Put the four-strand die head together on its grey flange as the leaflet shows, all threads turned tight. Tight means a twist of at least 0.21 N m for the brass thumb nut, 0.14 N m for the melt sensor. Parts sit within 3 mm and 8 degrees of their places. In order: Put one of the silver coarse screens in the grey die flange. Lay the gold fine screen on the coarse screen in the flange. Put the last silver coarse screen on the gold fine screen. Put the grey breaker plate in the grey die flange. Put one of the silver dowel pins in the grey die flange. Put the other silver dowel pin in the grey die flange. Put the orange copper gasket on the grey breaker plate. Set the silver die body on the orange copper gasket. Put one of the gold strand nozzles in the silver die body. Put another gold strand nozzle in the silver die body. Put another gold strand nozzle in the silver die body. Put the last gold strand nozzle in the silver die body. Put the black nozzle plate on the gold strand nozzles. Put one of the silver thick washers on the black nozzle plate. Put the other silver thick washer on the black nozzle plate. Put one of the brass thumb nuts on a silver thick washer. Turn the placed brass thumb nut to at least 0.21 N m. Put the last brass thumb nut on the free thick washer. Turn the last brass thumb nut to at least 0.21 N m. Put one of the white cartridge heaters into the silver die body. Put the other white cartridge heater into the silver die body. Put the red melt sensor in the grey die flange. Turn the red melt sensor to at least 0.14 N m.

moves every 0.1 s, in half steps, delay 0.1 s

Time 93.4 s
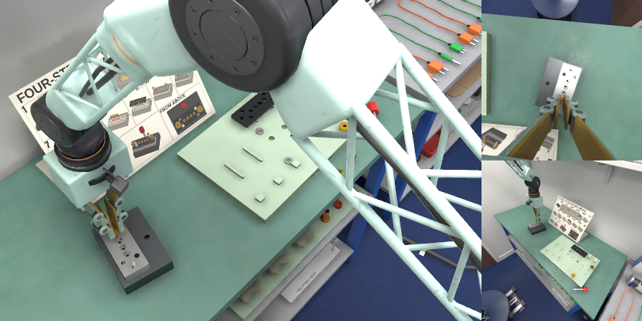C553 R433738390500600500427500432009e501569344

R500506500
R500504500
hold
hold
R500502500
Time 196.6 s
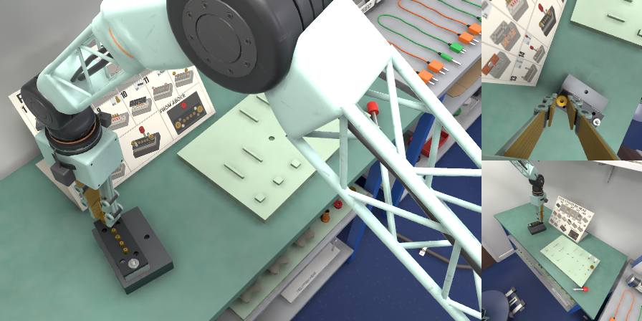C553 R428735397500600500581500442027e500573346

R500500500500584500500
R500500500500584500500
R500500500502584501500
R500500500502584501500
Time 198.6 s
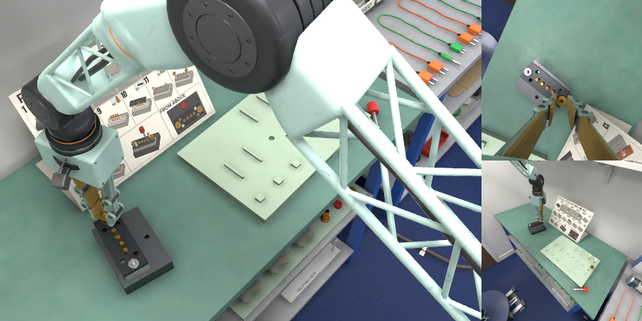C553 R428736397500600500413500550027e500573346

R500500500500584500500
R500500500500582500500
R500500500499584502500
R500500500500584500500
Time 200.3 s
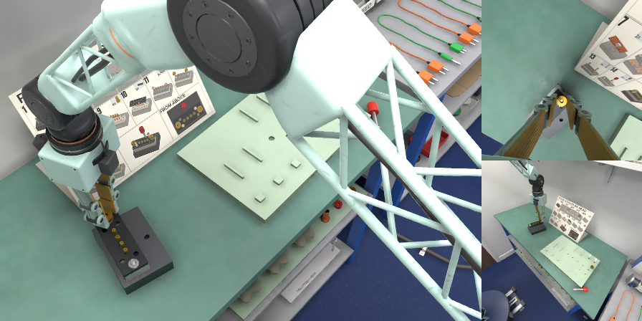C553 R428736397500600500536500593027e500573346

hold
hold
hold
hold
R500498500500492500500
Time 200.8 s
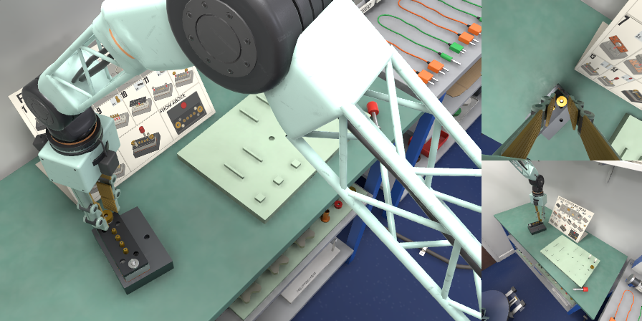C553 R428736397500600500536500593035e500573347

R500498500500462500500
R500500500500432500500
R500502500500418500500
R500500500500414500500
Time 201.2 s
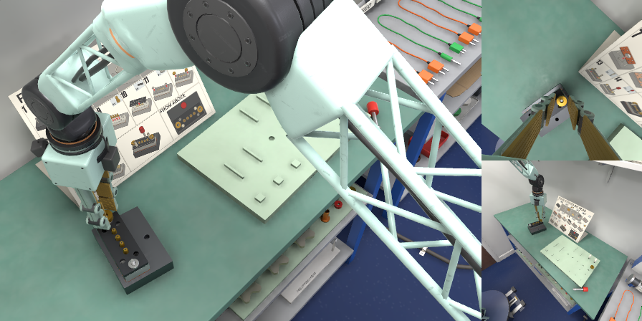C553 R428736397500600500512500599035e500573346

R500500500500414500500
R500500500500416500500
R500500500500416500500
R500500500500416500500
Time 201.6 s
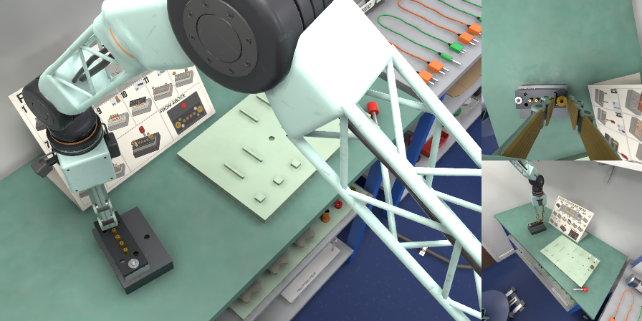C553 R428736397500600500453500588035e500573347

R500500500500414500500
R500500500500416500500
R500500500501416498500
R500500500501416498500
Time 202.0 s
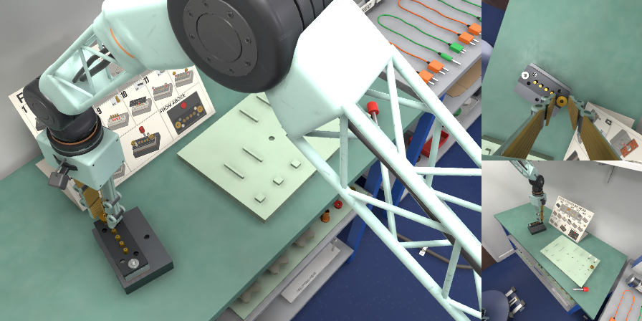C553 R428736397500600500411500545035e501573347

R500500500500414500500
R500500500500414500500
R500498500500416500500
R498500499500416500500
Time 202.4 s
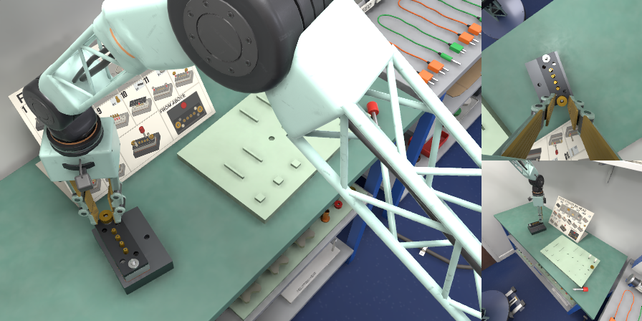C553 R428736398500600500401500485035e501573346

R502500501500416500500
R500500500500416500500
R500500500500416500500
R500500500501416498500
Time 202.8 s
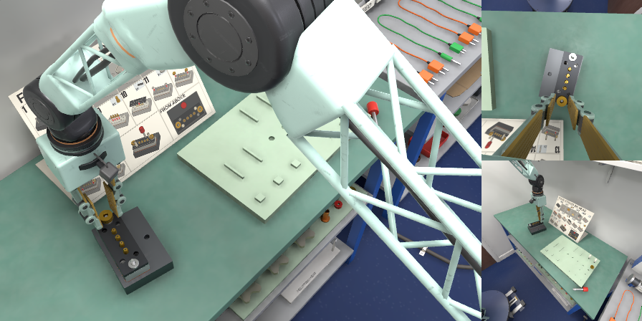C553 R428736397500600500428500431035e501573347

R500500500501414498500
R498500499500416500500
R500500500500416500500
R502500501500416500500
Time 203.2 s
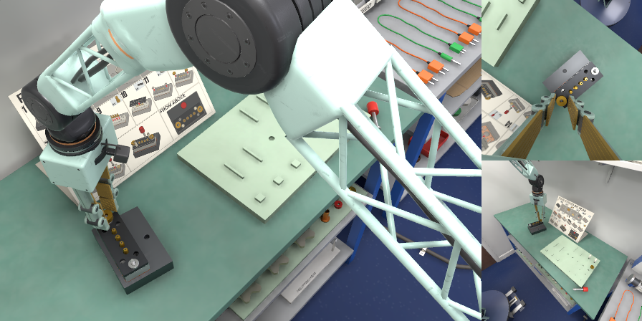C553 R428736397500600500481500402035e500573346

R500500500500414500500
R500500500500416500500
R500500500500416500500
R500500500500416500500
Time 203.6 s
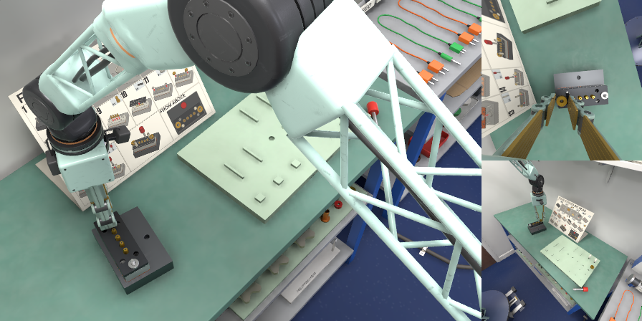C553 R428736397500600500541500409035e501573347

R500500500500416500500
R500500500500416500500
R500500500501416498500
R500500500501416498500
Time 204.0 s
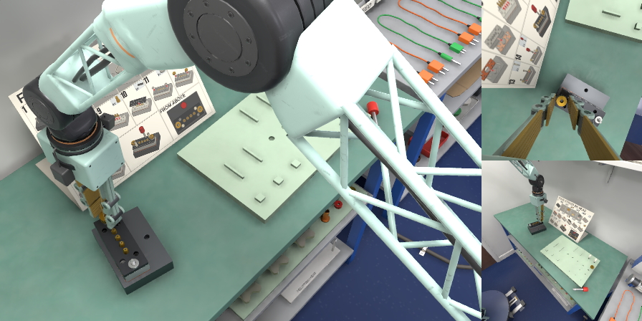C553 R428736397500600500586500448035e501573347

R500500500500414500500
R500500500500414500500
R500500500500416500500
R500500500500416500500
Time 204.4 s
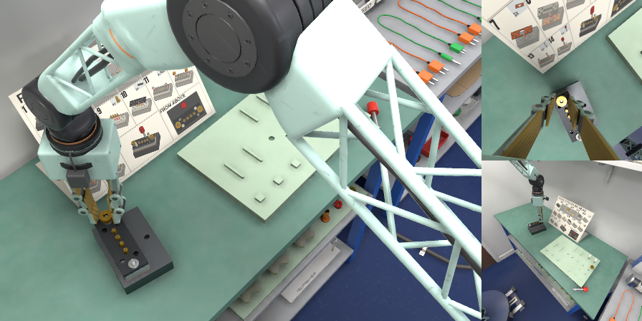C553 R428736398500600500600500508035e500573346

R502500501500416500500
R500500500500428500500
R498500499500460500500
hold
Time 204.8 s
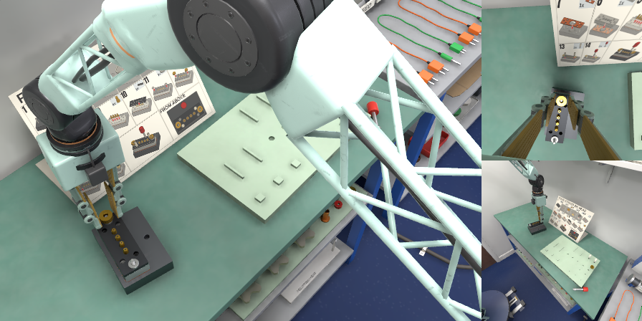C553 R428736397500600500579500561035e501573346

R500500500500500500500
R500500500500500500465
hold
hold
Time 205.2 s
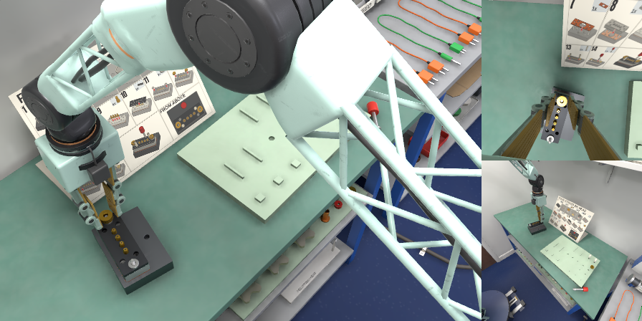C553 R428736397500600500575500566034e500573346

hold
hold
hold
R500500500500514500500
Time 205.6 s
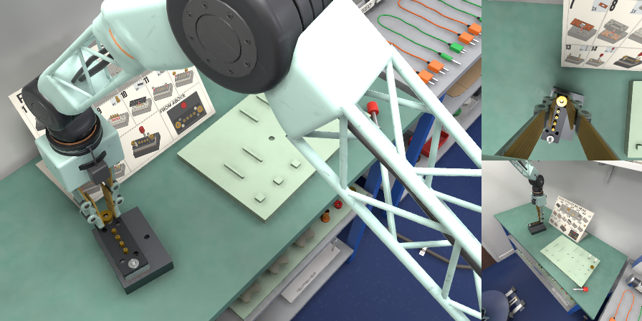C553 R428736397500600500575500566026e500573346

R500500500500544500500
R500500500500572500500
R500500500500584500500
R500500500500584500500
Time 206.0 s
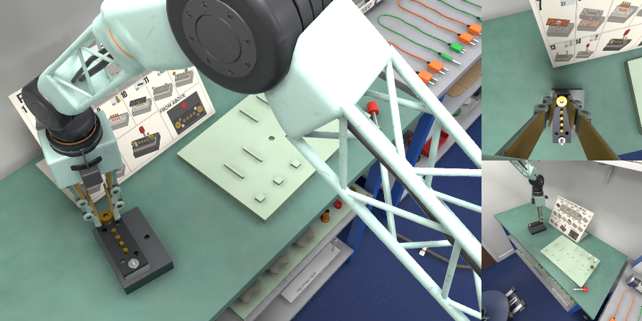C553 R428736398500600500594500535026e500573346

R500500500500584500500
R500500500500584500500
R500500500500586500500
R500500500500586500500
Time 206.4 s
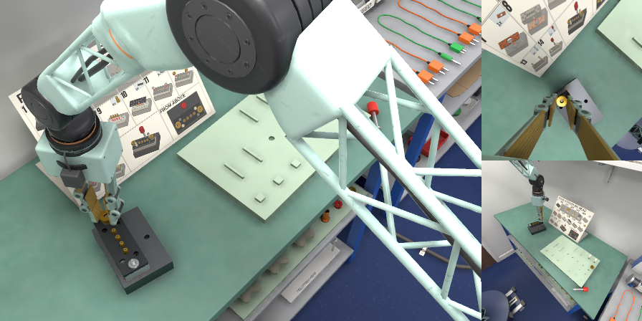C553 R428736398500600500597500475026e500573347

R500500500500584500500
R500500500500584500500
R500500500502584501500
R500500500502586501500
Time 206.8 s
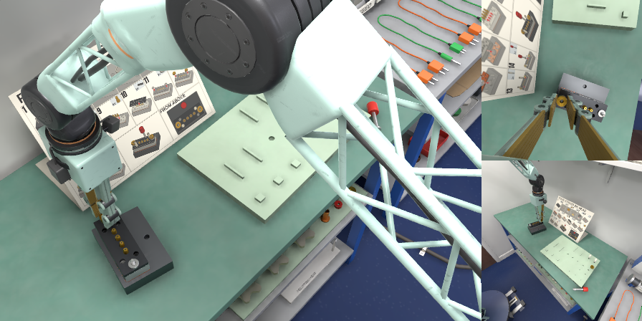C553 R428736398501600500565500424026e500573347

R500500500500584500500
R500500500499584502500
R500500500499584502500
R500500500500586500500
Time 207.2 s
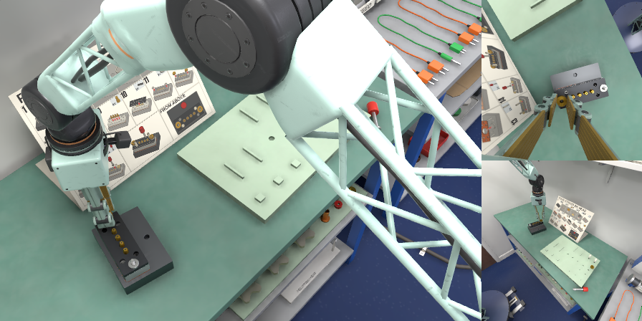C553 R428736397500600500509500400026e500573347

R500500500500586500500
R500500500500584500500
R500500500499584502500
R500500500500584500500
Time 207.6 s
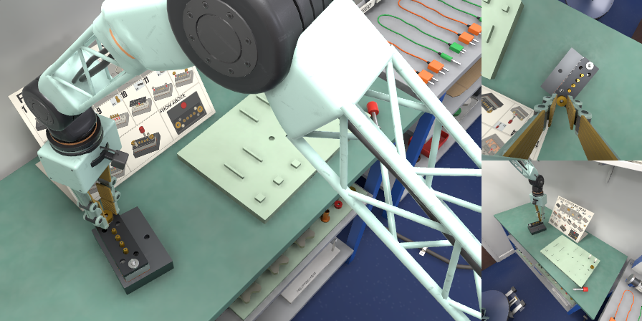C553 R428736397500600500450500413026e500573346

R500500500500584500500
R500500500500584500500
R500500500500584500500
R500500500500586500500
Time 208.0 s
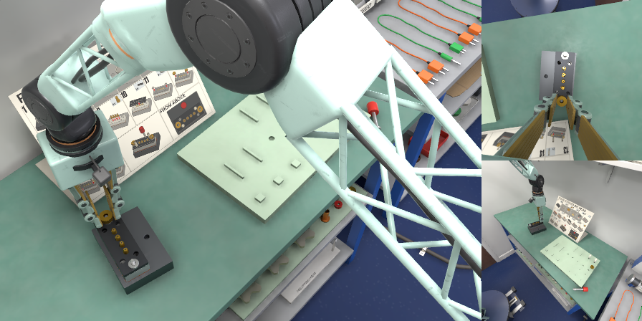C553 R428736397500600500409500458026e500573346

R500500500500586500500
R500500500500584500500
R500500500500584500500
R500500500500586500500
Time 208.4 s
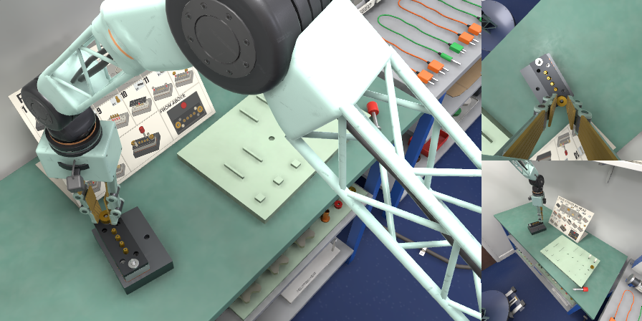C553 R428736397500600500401500517026e500573347

R500500500500586500500
R500500500502586501500
R500500500502586501500
R500500500500584500500
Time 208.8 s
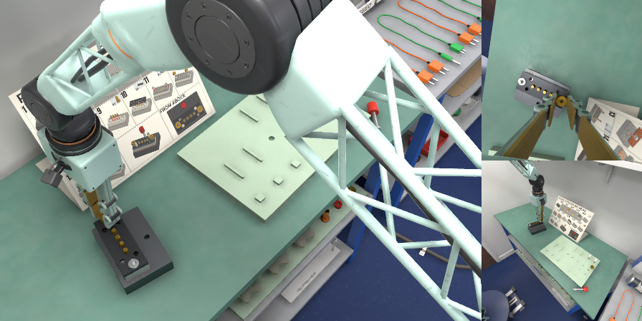C553 R428736397500600500429500571027e500573347

R500500500500562500500
R500500500500540500500
R500500500501526503500
R500500500499524502500
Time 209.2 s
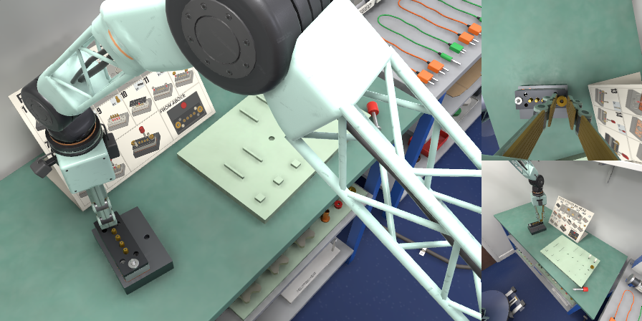C553 R428736397500600501462500593027e500573346

R500500500500524500500
R500500500500522500500
R500500500500522500500
R500500500500522500500
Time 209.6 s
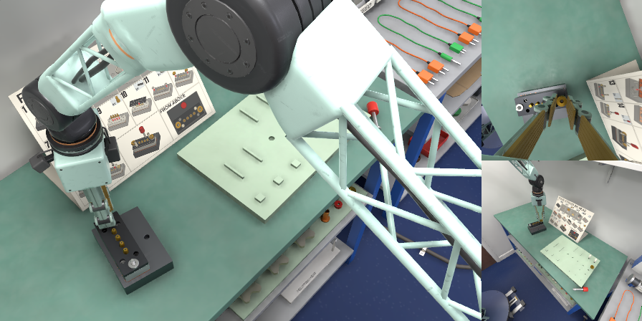C553 R428736397500600500477500597027e500573347

R500500500500524500500
R500500500500524500500
R500500500500524500500
R500500500500524500500
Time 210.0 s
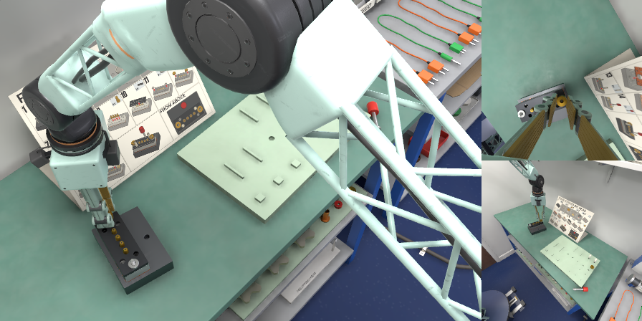C553 R428736397500600500493500600027e500573347

R500498500500524500500
R500498500500522500500
R500498500500514500500
hold
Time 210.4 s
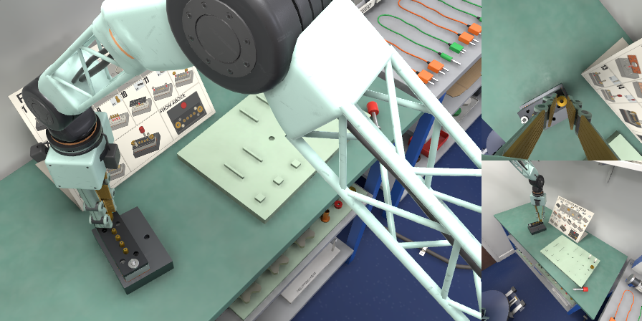C553 R428736397500600500508500600027e500573347

hold
R500500500500502500500
hold
R500500500500502500510
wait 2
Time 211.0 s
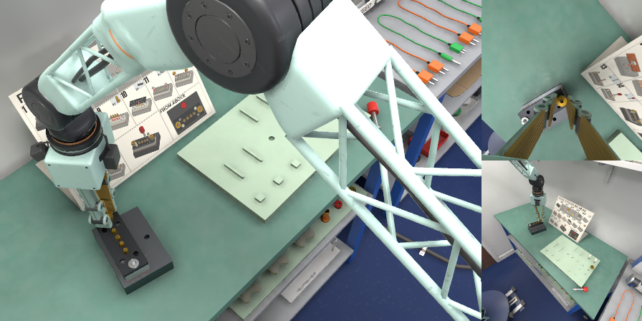C553 R428736397500600500509500600030e500573347

hold
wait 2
R500480500
R504462502
R516456514500494500500
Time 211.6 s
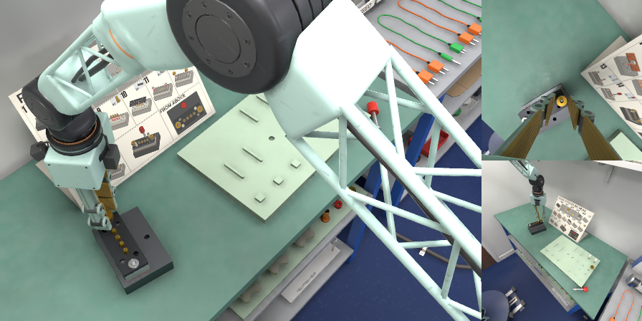C553 R428735397500600500510500600037e501572346

R532470530500488500500
R555488552500478500500
R574494569500468500503
R582502580498464499500
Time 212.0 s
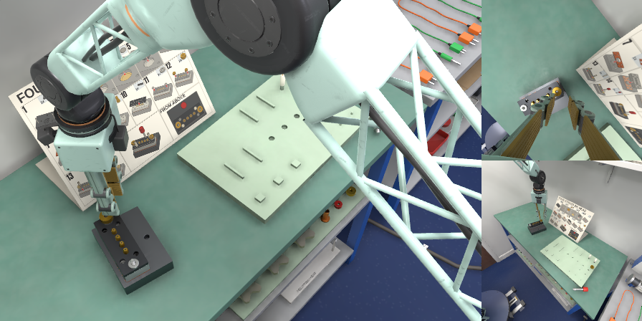C553 R434728403500600501501499600037e506567348

R586506581498462499500
R587506580501462498500
R587504580501462498500
R584504581501462498500
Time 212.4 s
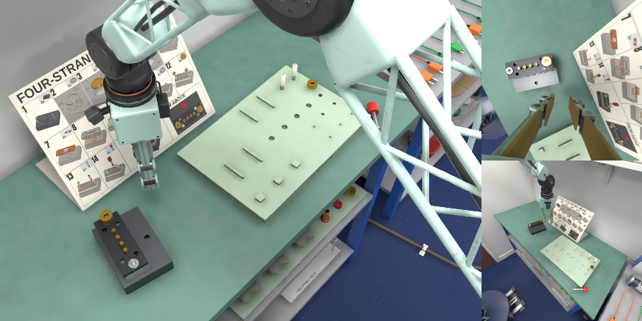C553 R452729419499600500474500597040e517566359

R586504581501462498500
R587504580503464499500
R585504579503464499500
R586506581503462497500
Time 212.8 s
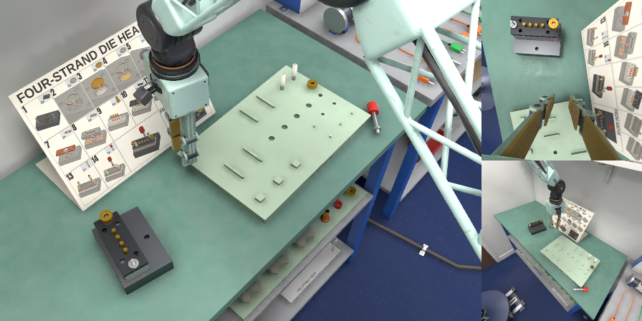C553 R469730436499600499449500586040e527567369

R586506581502462496500
R587504580501462498500
R586504581503464499500
R584504581503464499500
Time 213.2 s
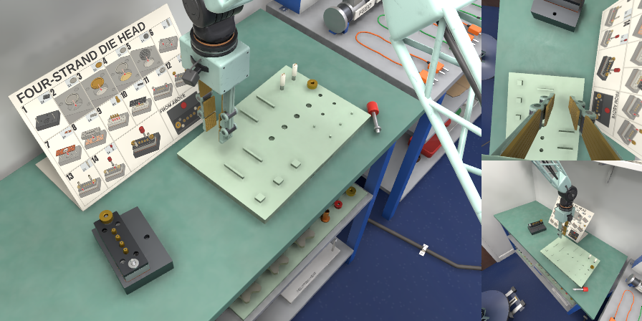C553 R487731452499600499428500569040e537569379

R585504579503462497500
R587506580503462497500
R586504581503462499500
R586504581503462499500
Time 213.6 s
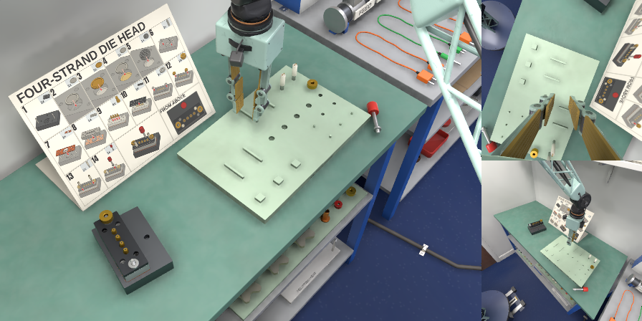C553 R505732469500600499412500547040e548573388

R585504579503464499500
R585506579503464499500
R586506581503462499500
R586506581503462499500
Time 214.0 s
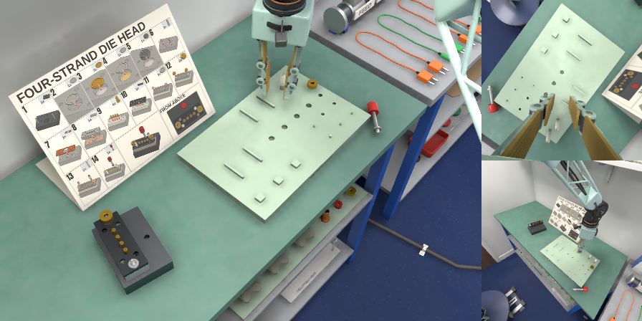C553 R522733485499600499402500521040e558579397

R583510578503464497500
R577518573503468497500
R566528561503472499500
R545532545504482500500
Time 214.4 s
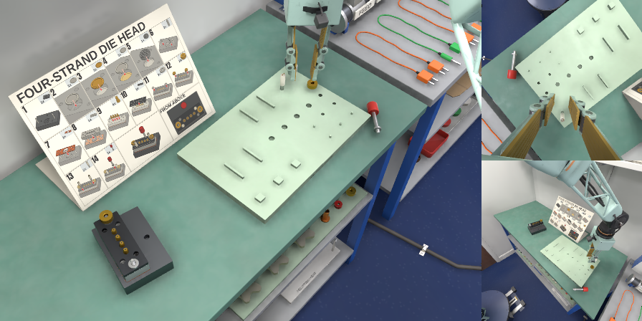C553 R540734501500600499400500495040e568587406

R526532525504492500500
R507522508
R503516503503500497500
R500508500
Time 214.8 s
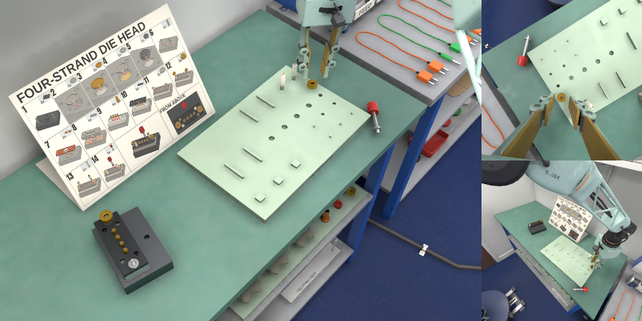C553 R546741508499600499401499486040e572594411

R497506501
hold
R498502499500500500500
R501500498
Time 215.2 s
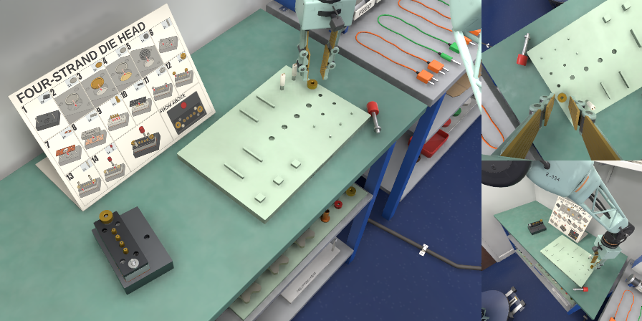C553 R546742508500600500401500486040e572594411

hold
R500502500
R498518499
R498532499
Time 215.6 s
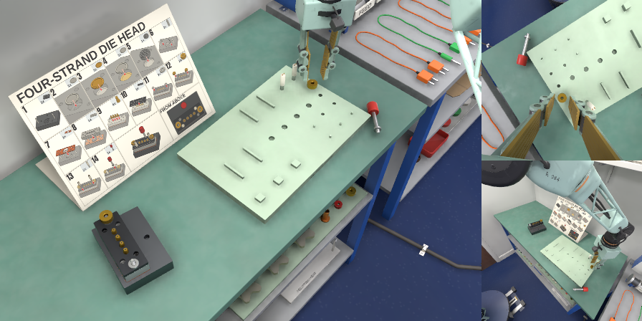C553 R546742508500600500401500486040e572594411

R498534499
R500526500
R500516500
R500512500
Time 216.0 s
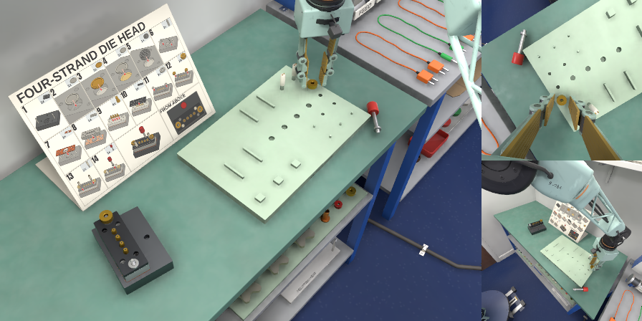C553 R546748508500600500401500486040e571598413

hold
hold
hold
R500500500500500500460
R500500500
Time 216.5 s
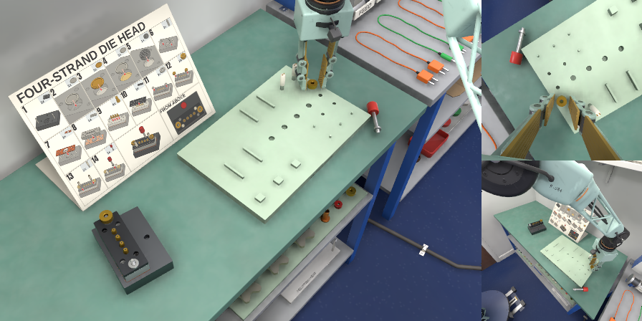C553 R546749508500600500401500486040e571598413

hold
hold
hold
hold
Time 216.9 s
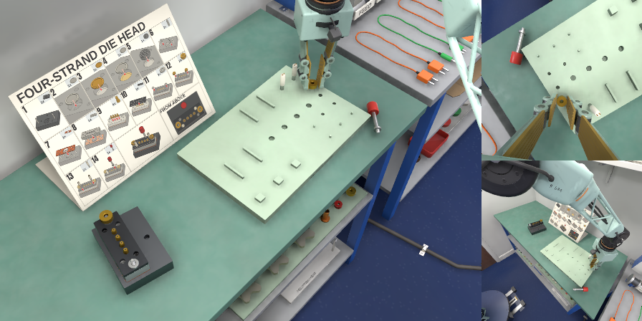C553 R546749508500600500401500486027e571598413

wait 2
R497482497
R493466490500498500500
R476458467500488500500
R458468443500478500500
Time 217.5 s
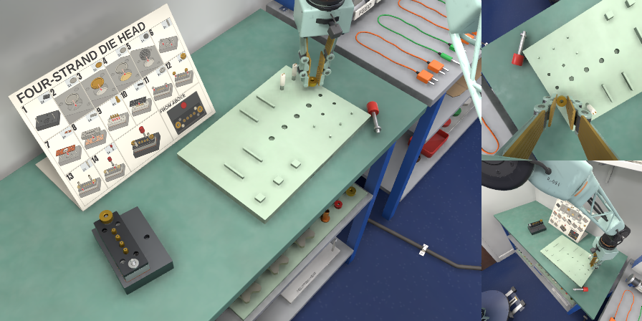C553 R545745506500600501401500485026e571596412

R441476422498470499500
R433482412498464499500
R429488406496462498500
R429488406496462498500
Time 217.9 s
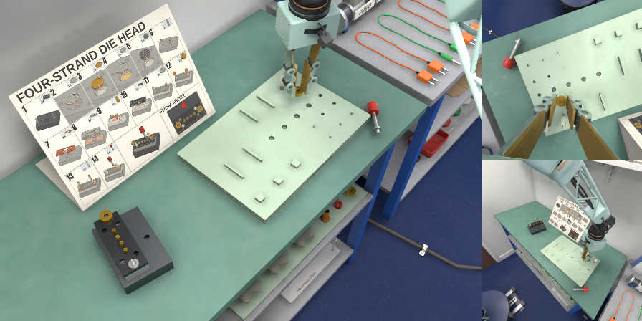C553 R533741490500600502407500463026e564584403

R431486406496462500500
R431486406496460500500
R429486406496460500500
R429488406496462500500
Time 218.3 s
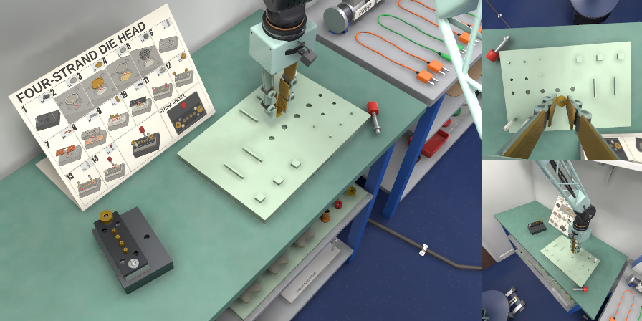C553 R519738471500600502421501439026e555574392

R431488406496462500500
R431488406496462500500
R429486406497462501500
R429488406496460500500
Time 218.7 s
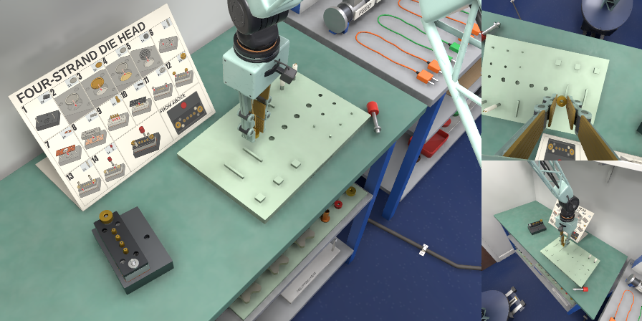C553 R504736451500600502441501419026e546566381

R429488406496460500500
R430488408496462500500
R431488406497462501500
R429486406497462501500
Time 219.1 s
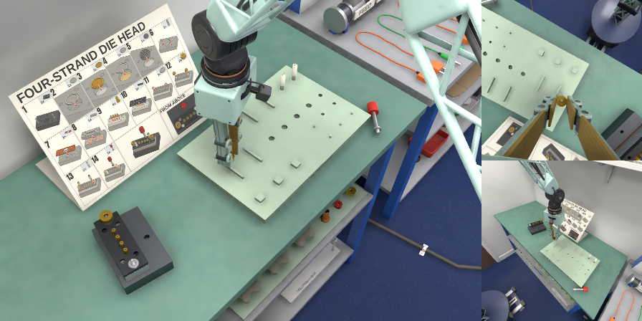C553 R490733432501600501465501406026e537561370

R429488406497462501500
R428490407496462500500
R429488406497460501500
R429486406497460501500
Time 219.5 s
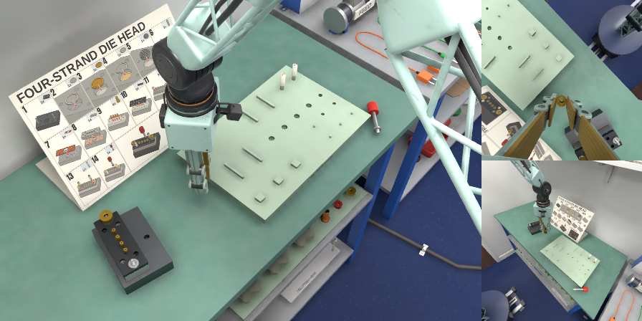C553 R475731413501600501493501400026e528556358

R429488406497462501500
R428488407496462500500
R428488407496462500500
R430488408497462503500
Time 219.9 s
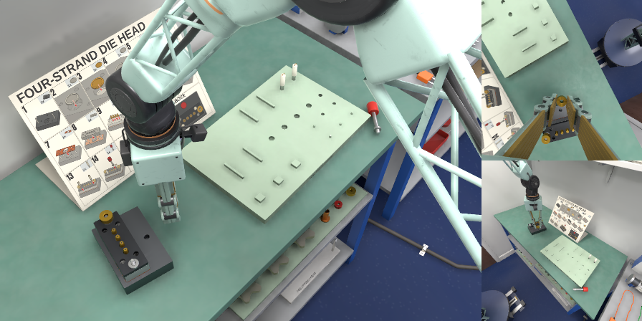C553 R461728393501600501521501402026e520554345

R435492413497464503500
R441496422497468503500
R454504441497478501500
R470512464497488501500
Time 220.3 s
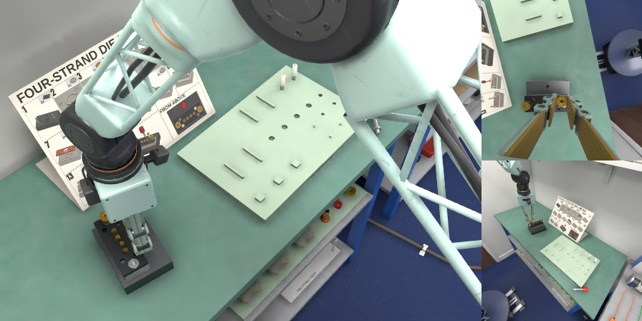C553 R448727376501600501544501410026e513553334

R486514483
R494512493
R499508497
hold
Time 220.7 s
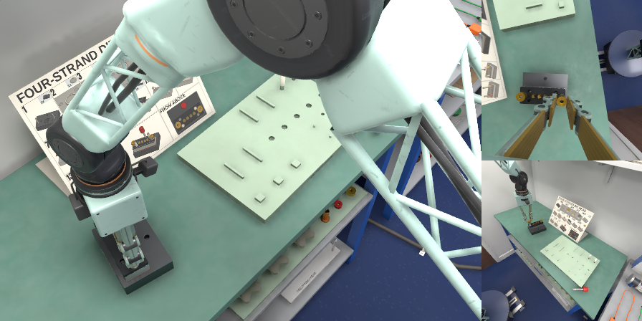C553 R445730372501600500547500412026e509554332

R499502502
hold
hold
hold
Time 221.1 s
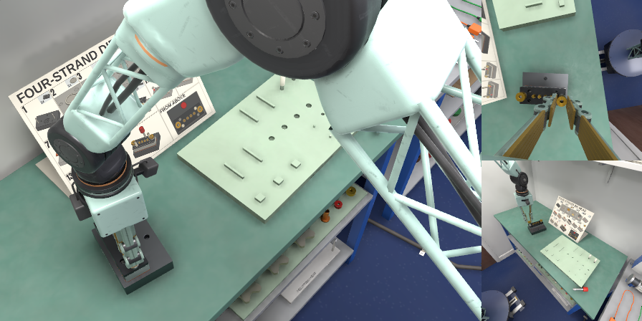C553 R445730373500600500547500412026e509555332

R501510498500498500500
R501520498
R498524499
R500518500
